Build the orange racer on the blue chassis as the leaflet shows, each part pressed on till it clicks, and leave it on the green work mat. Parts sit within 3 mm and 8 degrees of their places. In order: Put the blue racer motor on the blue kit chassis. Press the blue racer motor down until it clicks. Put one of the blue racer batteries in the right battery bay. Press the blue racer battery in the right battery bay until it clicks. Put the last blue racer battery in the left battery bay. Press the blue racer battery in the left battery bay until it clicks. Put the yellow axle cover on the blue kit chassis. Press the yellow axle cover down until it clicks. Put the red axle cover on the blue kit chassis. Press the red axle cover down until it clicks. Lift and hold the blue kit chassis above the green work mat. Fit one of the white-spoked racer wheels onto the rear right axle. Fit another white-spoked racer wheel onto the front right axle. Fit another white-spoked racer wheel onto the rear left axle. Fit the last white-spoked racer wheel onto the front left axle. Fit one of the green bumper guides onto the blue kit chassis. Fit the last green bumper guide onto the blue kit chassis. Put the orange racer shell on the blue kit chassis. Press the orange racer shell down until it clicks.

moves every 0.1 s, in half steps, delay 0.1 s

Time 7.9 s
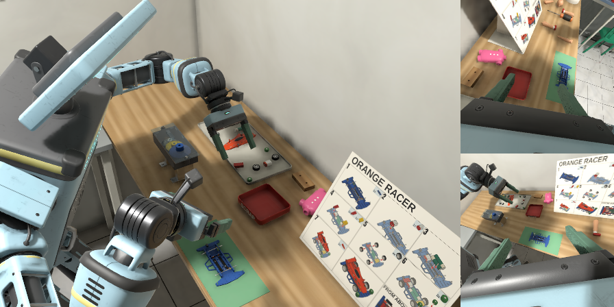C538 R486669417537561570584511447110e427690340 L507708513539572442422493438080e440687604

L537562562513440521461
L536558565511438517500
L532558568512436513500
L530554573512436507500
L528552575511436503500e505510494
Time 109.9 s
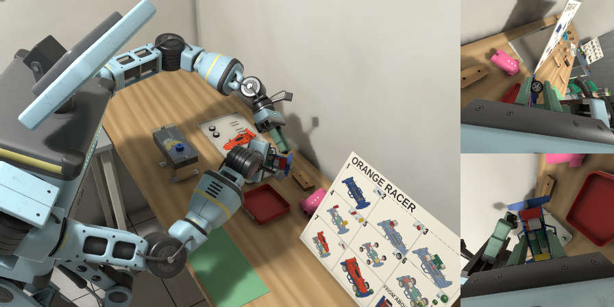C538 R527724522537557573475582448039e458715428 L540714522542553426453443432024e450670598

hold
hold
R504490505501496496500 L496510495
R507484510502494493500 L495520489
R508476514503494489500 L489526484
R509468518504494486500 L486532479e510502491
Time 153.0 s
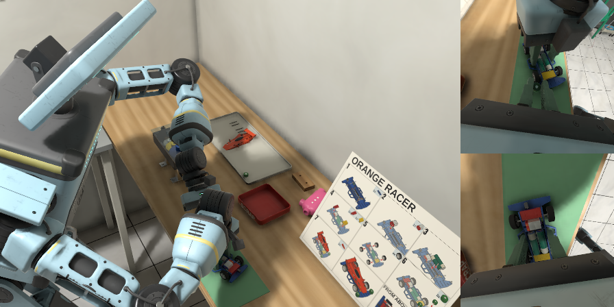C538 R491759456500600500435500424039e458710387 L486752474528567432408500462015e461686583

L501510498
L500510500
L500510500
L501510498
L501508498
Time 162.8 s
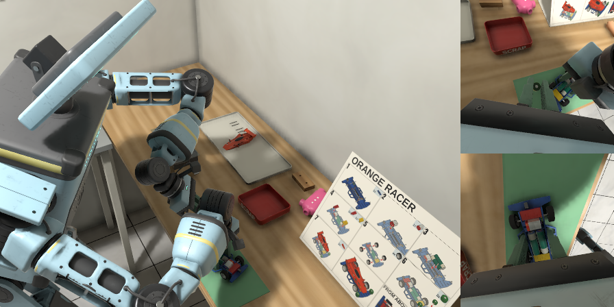C538 R491759456500600500435500424039e458710387 L482739480566576499498501400016e474677551

L433540422498530501500e497532428
L449544440500522500500e495532441
L471540458500512500500
L489528476
L497514490
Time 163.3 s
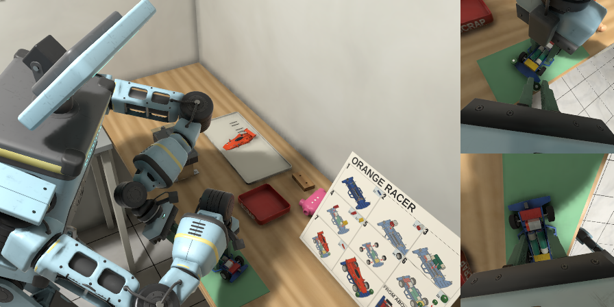C538 R491759456500600500435500424039e458710387 L469749462564575486477501403016e474686533

hold
hold
L512502497
L523506493498500499500
L523510493
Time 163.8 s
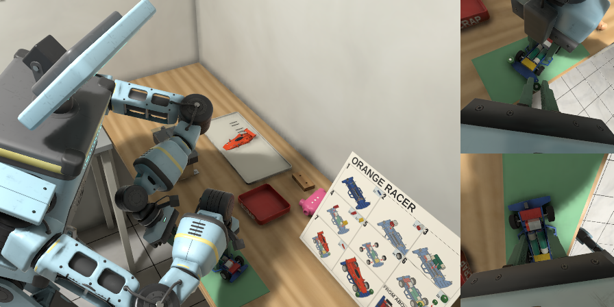C538 R491759456500600500435500424039e458710387 L471751461564575485477500403016e474687532

L519512494
L512510497
L504510499
L502510499
L500510500
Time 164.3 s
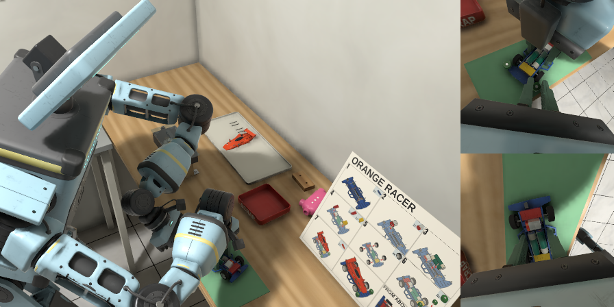C538 R491759456500600500435500424039e458710387 L474753460564575485477500403016e473688533

L500510500
L502508499
L502504499
L500502500
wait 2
R499510498 L500508500
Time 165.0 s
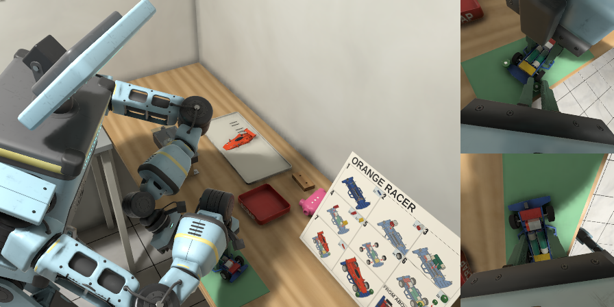C538 R491759456500600500435500424039e458710387 L474755460565575484477500403016e473689533

R499512498 L500514500
R498514499 L500516500
R498516499 L500518500
L500520500e499504496
R498518499 L500522500
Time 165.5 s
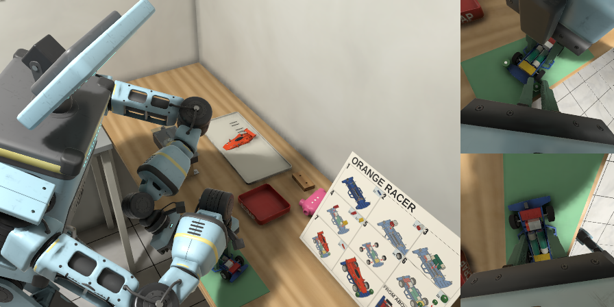C538 R491759456501600500436500424039e458710387 L474756460566574484477500403016e473690532

hold
hold
R498514499 L500512500
R498510499 L500504500
R499508496 L502498499501500504500
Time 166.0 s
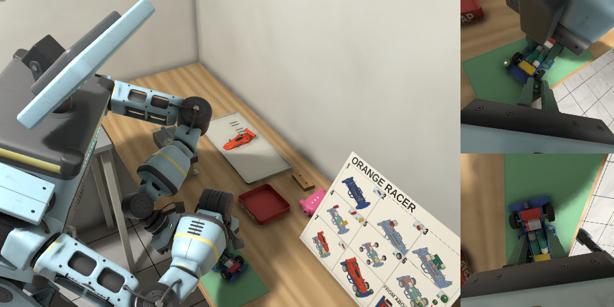C538 R491759457500600500436500423039e458710387 L474755460565574485477500403016e473689533

L502494499
hold
hold
hold
hold
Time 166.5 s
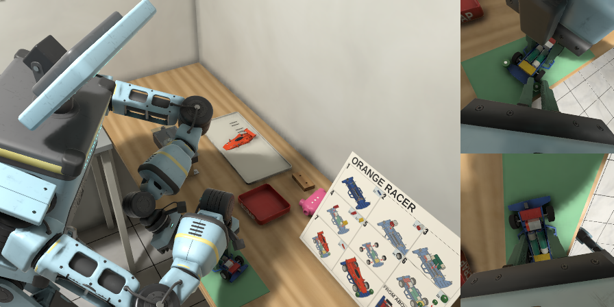C538 R491759456500600500435500424039e458710387 L474755460564575485477500403016e473689533

R499508498
R499508498499500498511 L502496499499500498510
L500496500499500498507
hold
hold
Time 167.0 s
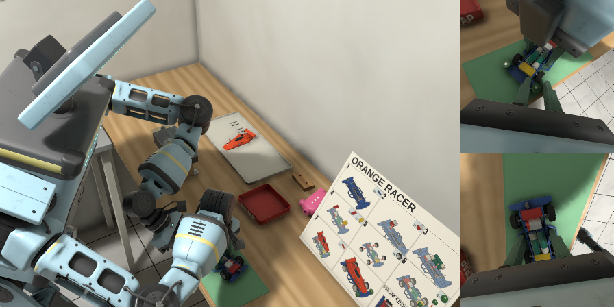C538 R491759457500600501435500424049e458710387 L474754460565575485477500403023e473689533

R497500497
R497488497
R499468498499500498500 L498494501
R500448500 L494478502501500502500
R504442501504492499500 L503464510501500502540
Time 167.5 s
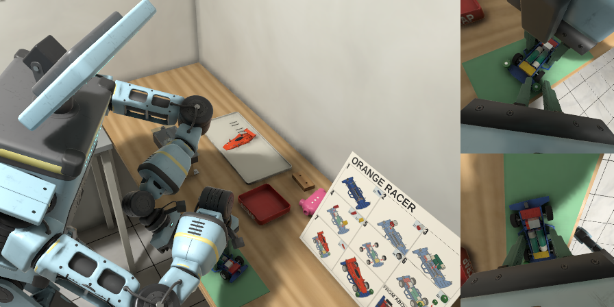C538 R491756456501600500435501424050e459709387 L474754460565575485477500403023e473689533

R511448503510478499500 L519454523501498502540e509460531
R522458504517464495500 L541450546501494502540e510450555
R530468504522452491500 L560450570501490502500e503450582
R538478503525446486500 L570456588500484500500e496456599
R542482502525444480500 L573462597500480500500e488460600
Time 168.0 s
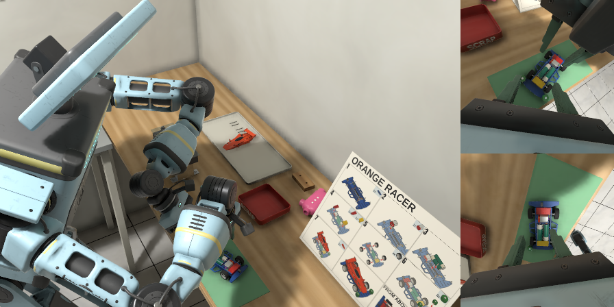C538 R495743457503599513457513411050e460704382 L482742470564576488481500402067e475678545

R541490498524446474500 L566474604501478502500e479468600
R546492495522448468500 L563476609501476502500e472474596
R549494490519448465500 L559482614501476502500e465478594
R549498488516450462500 L552488618501474502500e460484589
R550498485512454457500 L542490621501472502500e454488584
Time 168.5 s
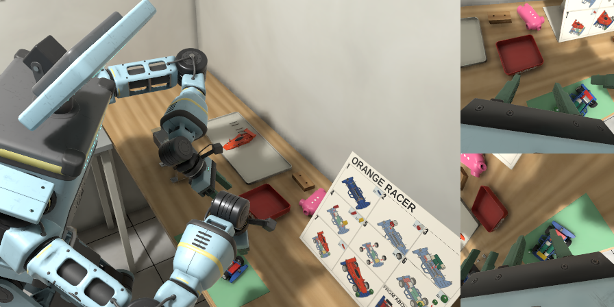C538 R508740456514591538511537408050e456703373 L499734499564577501502500400067e468669573

R550502479509456453500 L534494623501472502500e450492577
R549506475507458452500 L529498625501470502500e447494574
R550506473506460448500 L527500626500470500500e445494568
R549504469501466448500 L525502626500472500500
R543498469498472451500 L520506625501472502500
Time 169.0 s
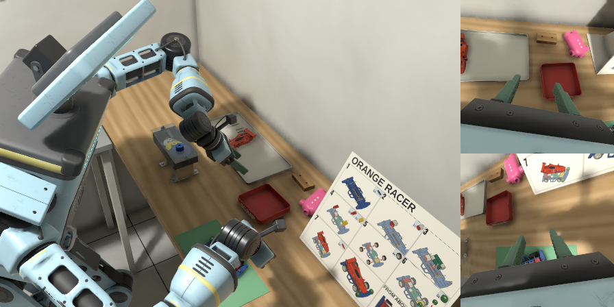C538 R522740450533576556562527426050e449705366 L509732534560578518529499404067e454667594

R536490473496478457500 L515508627501474502500e440504551
R527490478495484468500 L508516627501474502500e441502547
R516492485498490480500 L504520626500476500500e440506543
R506498492500496492500 L497526624500478500500e439512539
L488528616501482502500e439512535
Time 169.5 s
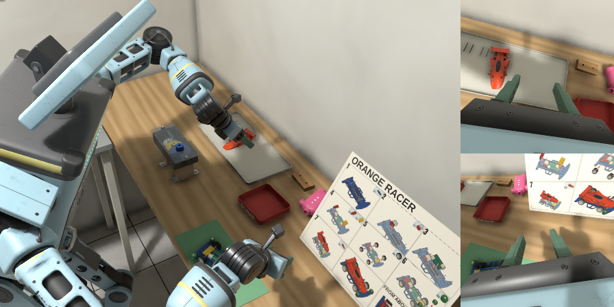C538 R530738443546564561579501439050e445707361 L512736569553579532552500414067e437668609

R501500502 L480532602501486502500e444510529
L478536580500490500500
L483532555
L489522533
L495510512
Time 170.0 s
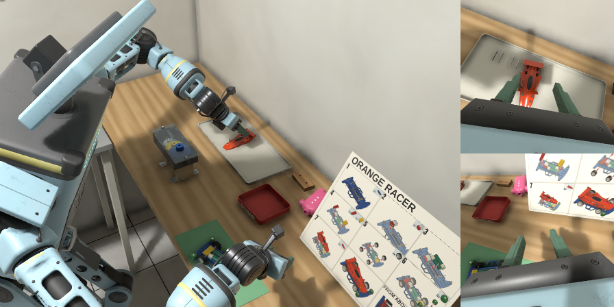C538 R531738443547564561580500440050e445706361 L507744594548579538561500421067e423671616

hold
hold
hold
hold
L514516511
L527534519500502500500
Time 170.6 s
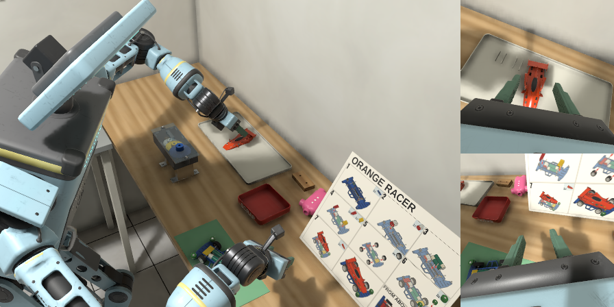C538 R531738443547564561580500440050e445706361 L506746595548579538561500421067e422672616

L529540521
L524534518
L514526513
L508522506
L505518503
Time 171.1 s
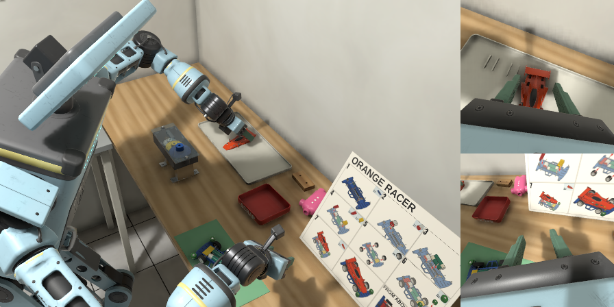C538 R531738443547564561580500439050e445706361 L512754600549579537560500420067e427674614

L502516501
L500510500
L500504500
L500502500
L500502500500500500490
hold
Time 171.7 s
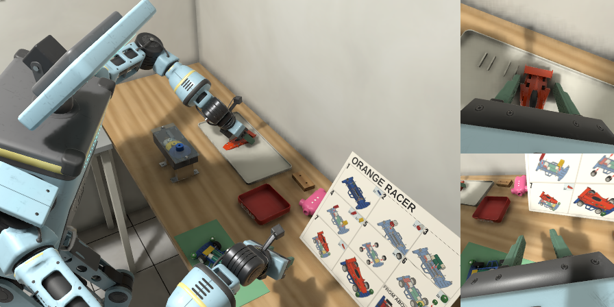C538 R531738443547564561580500440050e445706361 L513758601549579537560500420067e428676613

hold
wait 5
L500502500501500502497
hold
L499502502500500500500
Le504494499
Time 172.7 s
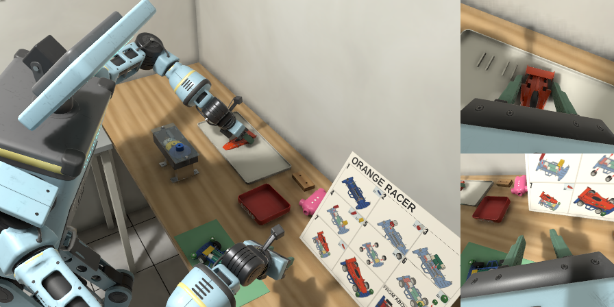C538 R531738443547564561580500440050e445706361 L513758601549579537560500420059e428676613

hold
L500502500
L500500500
L500492500
L500480500
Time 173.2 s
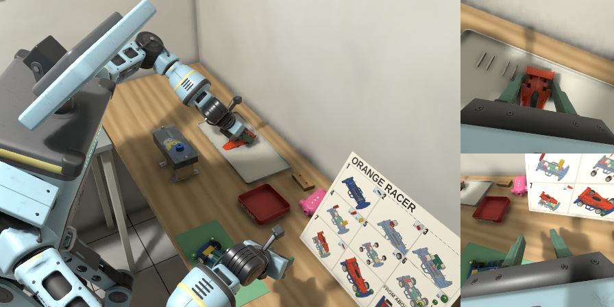C538 R531738443547564561580500440050e445706361 L513758601549579537560500420059e428675613

L502464499
L503456495
L511452474500506500500
L520456446498514501500
L531460414498524499500
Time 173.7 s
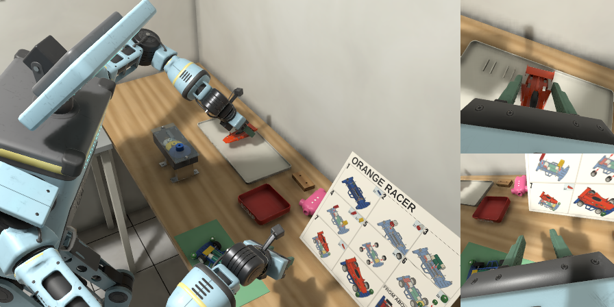C538 R531738443547564561580500440050e445706361 L514747597550579535558500418059e427672614

L534464390498530499500e545482476
L530468376498532499500
L525472372498532499500
L516480370498534501500
L510482370498534499500e551490462
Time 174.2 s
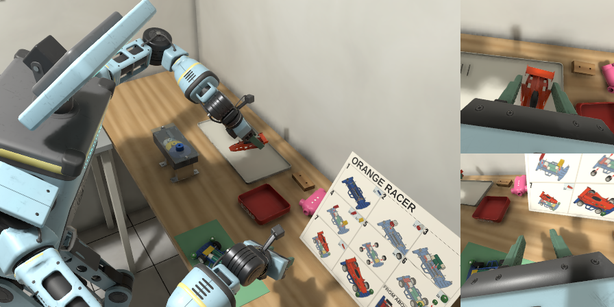C538 R531738443546564561580500439050e445706361 L522738565558579518532498405059e438669608

L503486370498536499500e549488461
L497488370498536501500e550492456
L486492369500536500500e550496452
L478494369499536498500e546498451
L470498371499536498500e544500450
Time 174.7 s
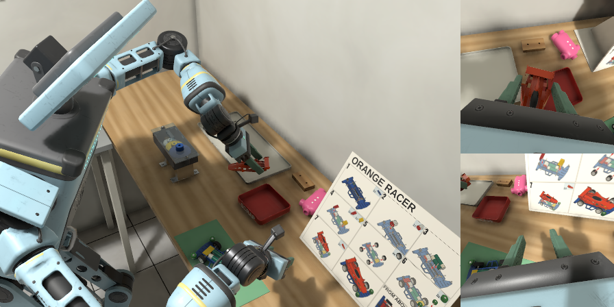C538 R531738443546564561580500439050e445706361 L521735525561579495495497400059e455667593

L465502373500538500500e544502443
L457510377502538499500e542502444
L452508379502538499500e539506441
L443516383502538499500e536512437
L437522387502538499500e533516436
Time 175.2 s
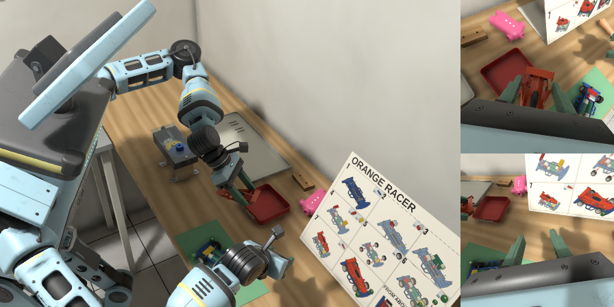C538 R531738443547564561580500439050e445706361 L511737494557579476464498407059e464668580

L440530401502536499500e529518435
L446532416502532499500e522520441
L459530437502524499500e516520454
L471524457500516500500e511518466
L485516477500508500500
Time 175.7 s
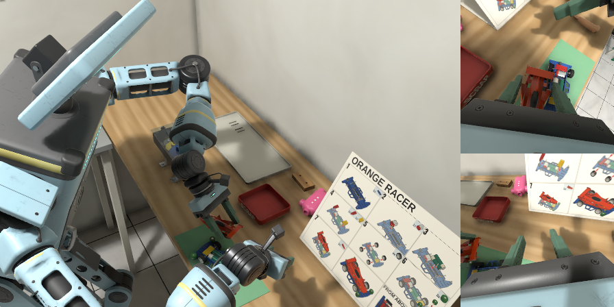C538 R531738443546564561580500440050e445706361 L496745470548579463438501422059e472674562

hold
hold
hold
L505504467498500499500
L510508436497500497500
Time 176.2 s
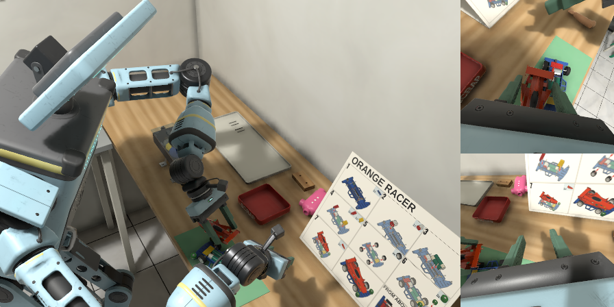C538 R531738443547564561580500439050e445707361 L496746469548579462437501422059e472674562

L510510428497500497500e512518434
L507512439e508512441
L504516457
L501516475
L500516487
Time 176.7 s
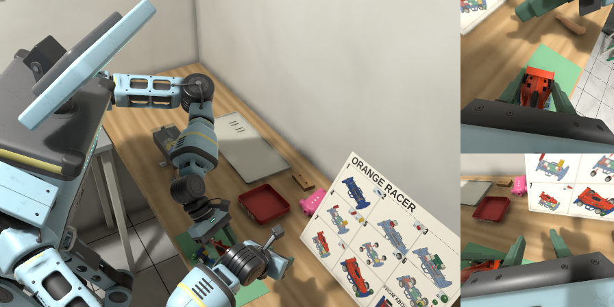C538 R531738443547564561580500439050e445706361 L498750453549578461437500422059e475679547

L501514496
L500510500
hold
hold
hold
L498504499500498500500
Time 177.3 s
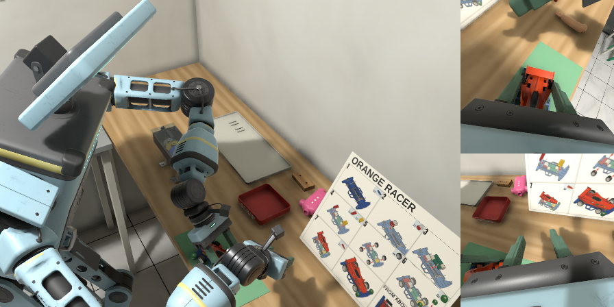C538 R531738443546564561580500440050e445706361 L498752452549577460437500422059e475682545

L498506499499498498500
L498506501
L500506500500500500504
L500504500
L500500500
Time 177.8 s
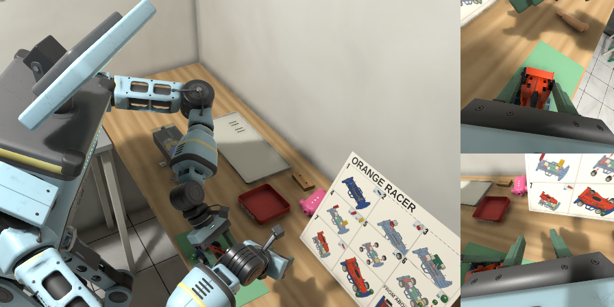C538 R531738443547564561580500440050e445706361 L498753452550577461438501422063e474683545

L500486500
L498472501
L497472503e503476503
L492480509500500500460
L477490519500502500460
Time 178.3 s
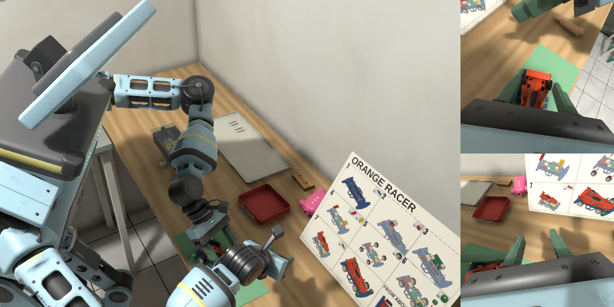C538 R531738443547564561580500440050e445706361 L497748452550577461438501422063e475680546

L465496529500504500460
L475500522500504500460
L492500509500502500469
hold
hold
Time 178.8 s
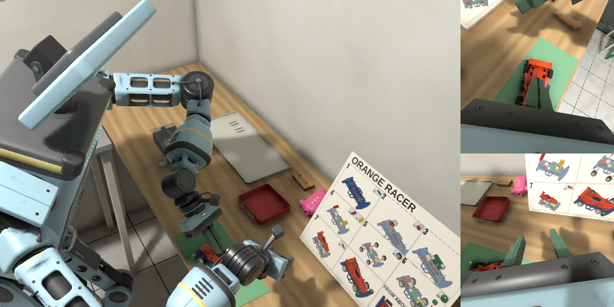C538 R531738443547564561580500439050e445706361 L492748457549577459436501423000e474679551

hold
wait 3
L500506500499500502500
L500512500
L500512500
L500508500
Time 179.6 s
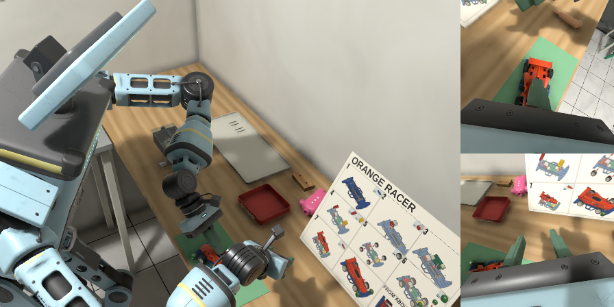C538 R531738443547564561580500440050e445706361 L492749457549577459436499423000e474680551

L500506500
hold
hold
L499514502
L497522503e499508498
L495530504
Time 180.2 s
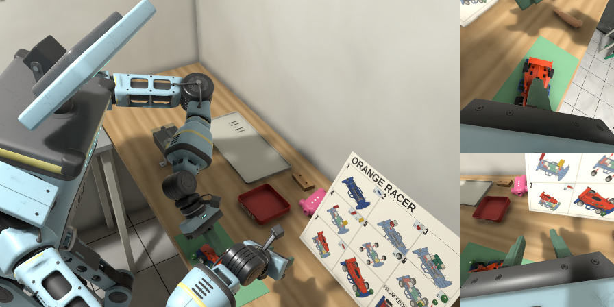C538 R531738443547564561580500440050e445706361 L492749456549576458436500423000e474681551

L493538506
L493542506
L493546506
L493546506
hold
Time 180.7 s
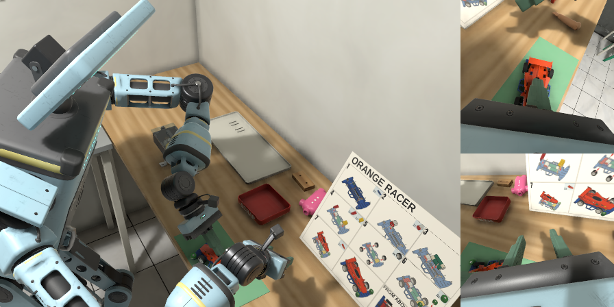C538 R530738443547564561580500440050e445706361 L492750457551574457436500423000e474682552

L493548506
hold
hold
L497532503
L498518501
L500510500
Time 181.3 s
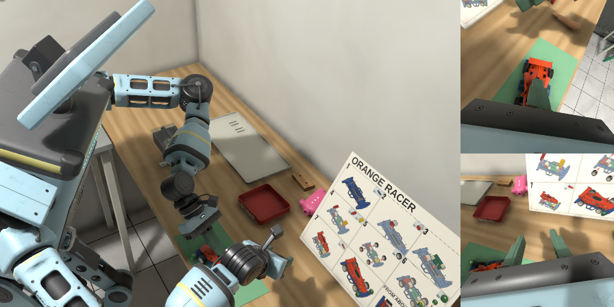C538 R530738443547564561580500440050e445707361 L492750457551575457436500423000e474682552

L501504498e502488491
Le502488493
L500502500
hold
hold
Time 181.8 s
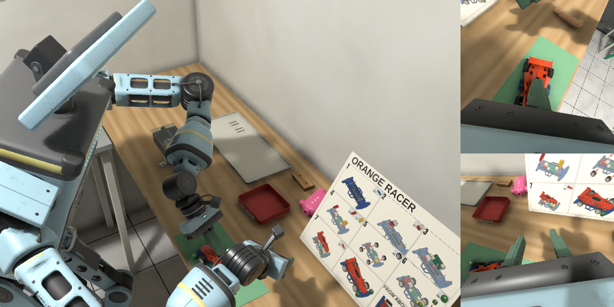C538 R531738443547564561580500439050e445706361 L492750456549577459436500423000e474680551

hold
L500500500
L500494500
L502474499
L502454499500500500540
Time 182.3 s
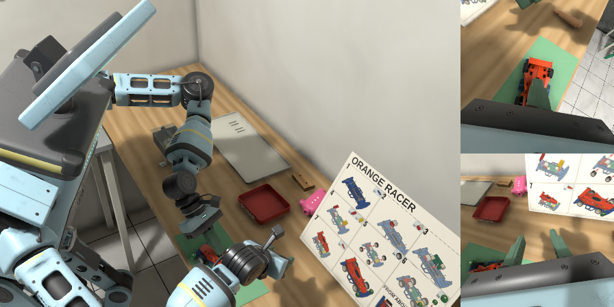C538 R531738443547564561580500440050e445706361 L492748457549577459436499423000e474679551

L504442499500500500540e502458508
L506434500500500500540e502450506
L506424500500500500540e500444506
L504418499500500500540e498442507
L498430501500500500536e495450506
